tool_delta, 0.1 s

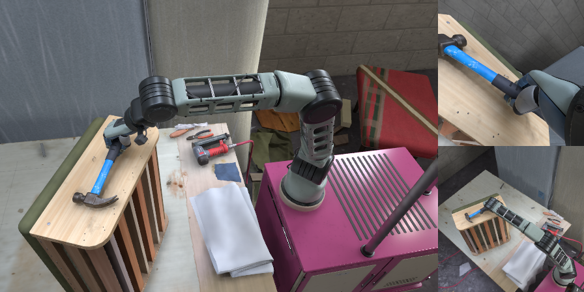R -226 660 586, -4 100 -2, -98 -4 18, 0, tips 11 42 99, 17 43 103, 3 44 103, -10 48 101, -23 53 91. Camera 1167, 4 73 69, 100 -5 0

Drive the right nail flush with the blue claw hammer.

R501502494491497498500t505506498i499491497m501499499r500499500l500499500
